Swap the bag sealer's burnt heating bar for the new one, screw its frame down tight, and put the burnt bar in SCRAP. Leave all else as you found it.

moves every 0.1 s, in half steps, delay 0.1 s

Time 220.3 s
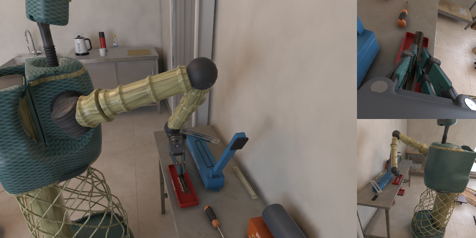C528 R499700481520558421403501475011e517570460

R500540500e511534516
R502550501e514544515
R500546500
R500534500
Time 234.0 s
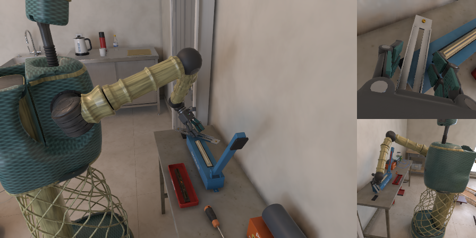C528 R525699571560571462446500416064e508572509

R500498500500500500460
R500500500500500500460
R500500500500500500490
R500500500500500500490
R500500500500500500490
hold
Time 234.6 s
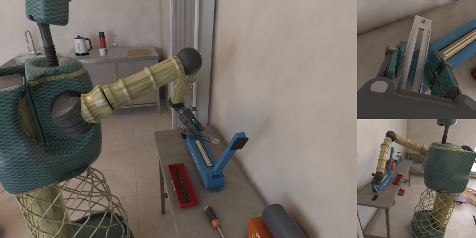C528 R525699571560571462446500416049e508572509

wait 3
R500490500
R499476497
R499456497e498472482
R499444491500506500500e498468474
R504456463500520500500e503474465
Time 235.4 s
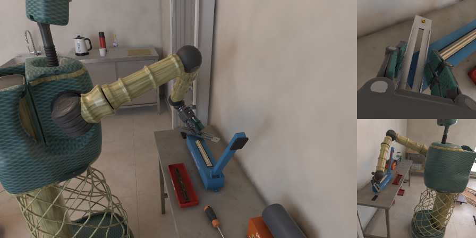C528 R525694570560571462447500415049e507569507

R509480431500532500500e510486457
R511492417500540500500e517498451
R510498415500542500500e519504449
R509500417500542500500e517506449
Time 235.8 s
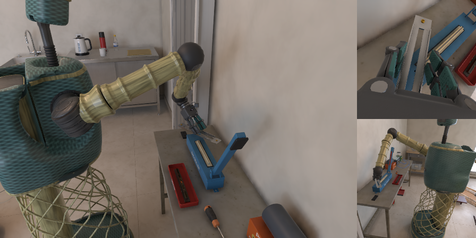C528 R527688558550571451430500429049e509565497

R509500418499540502500e516506446
R509500417497540501500e517506443
R510502415498542499500e516506440
R509506418500540500500e514510439
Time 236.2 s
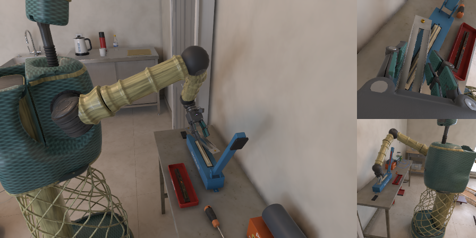C528 R529688539533571438411500454049e513566485

R507508429500536500500e513512443
R504516457500522500500
R501524485
R499520502498500499500
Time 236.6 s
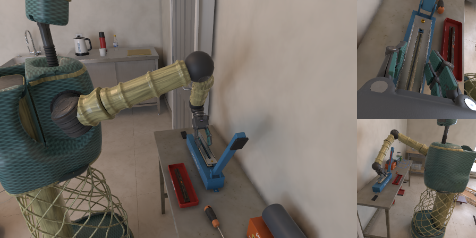C528 R530691524516571432403500477049e516568474

R499508504
R499502502
hold
hold
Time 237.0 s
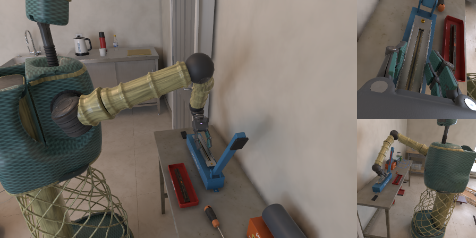C528 R530694524516571431403500478049e516570475

hold
hold
hold
R497498501
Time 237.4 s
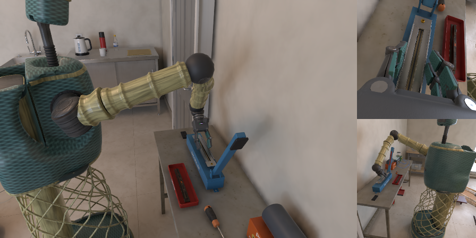C528 R530694524516571431403500478049e516570475

hold
hold
hold
R499500497
R499504496499502502500
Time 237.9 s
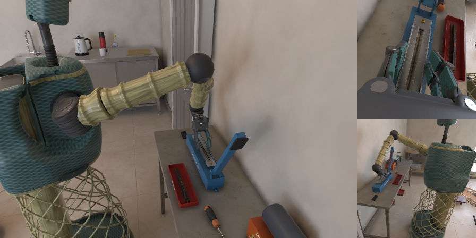C528 R530694524516571431403500478049e516570475

R501506498
R500508500
R498506499
hold
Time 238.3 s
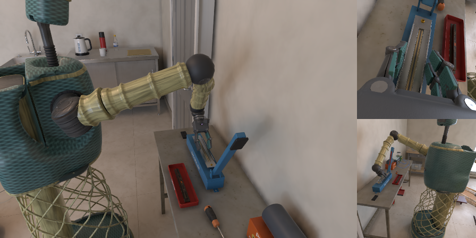C528 R530695524515571431402499478049e517571475

hold
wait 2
R500500500
R499502502
R499504502
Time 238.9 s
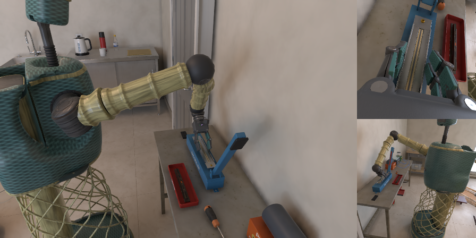C528 R530695524515571431402499478049e517571475

R497504501
R498506499
Re503508499
R500502500
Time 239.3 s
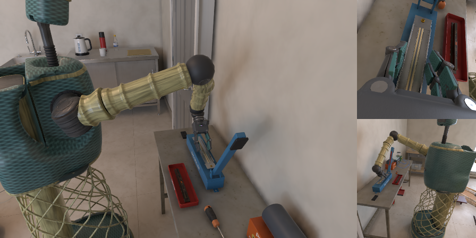C528 R530697524515571431402499478049e517572476

hold
hold
hold
R499502502
R499506502500500500514
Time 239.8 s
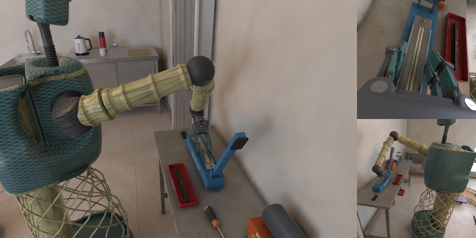C528 R530697524515571431402499478049e517573476

R498504499
R499500497
R500498500
hold
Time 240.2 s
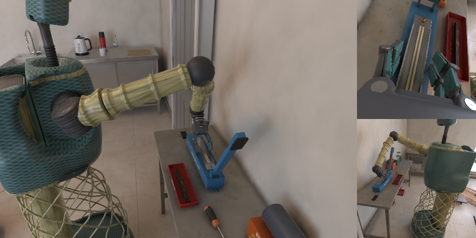C528 R530698524515571431402499478063e517573476

hold
hold
R498484499
R497468495498500499497e496480488
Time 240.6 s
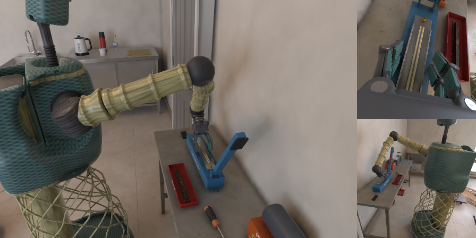C528 R530698524515571431402499478063e517573476

R498448474492498497500e493470478
R497440446487498496500e487456468
R494446418480498495500e486454461
R488460399479496495500e488462456
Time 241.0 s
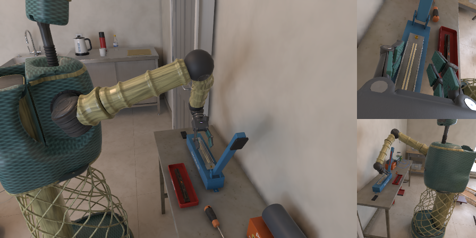C528 R530686515518565426403500477060e515566471

R480476392484494497500e490470442
R474488390490496499500e491474427
R466500389496496499500e491484419
R461508392502496501500e489488408
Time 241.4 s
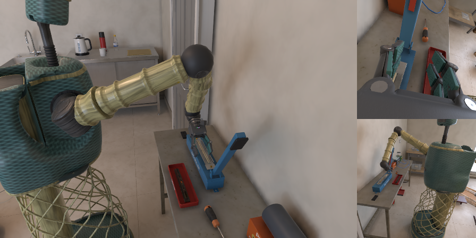C528 R525682491522557421404500473060e513559458

R460514394504496501500e487494401
R463516392506496502500e483500395
R471520393506496502500e480504392
R482524391506496502500e476508390
